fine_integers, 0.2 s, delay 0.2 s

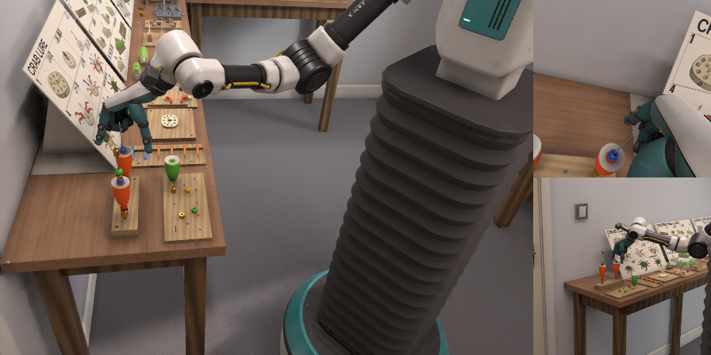R 562 -458 140, 21 15 -97, 58 -82 0, 64, tips 15 -8 124, 15 99 126, 6 43 74, -10 40 66, -21 39 59. Base. Camera 949 247 691, -61 -49 -62, -69 72 10
56242,-45779,14020,-28943,-9149,-3829,6409,1528,-776,12392,1494,9924,12571,604,4342,7427,-1007,3992,6607,-2145,3947,5929,0,0,0

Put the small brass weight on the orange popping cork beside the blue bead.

51571,-45160,14371,-28972,-9073,-3834,3503,1580,1431,10896,1547,8070,11119,629,4362,7427,-1013,4017,6546,-2079,3909,5998,21,12,0
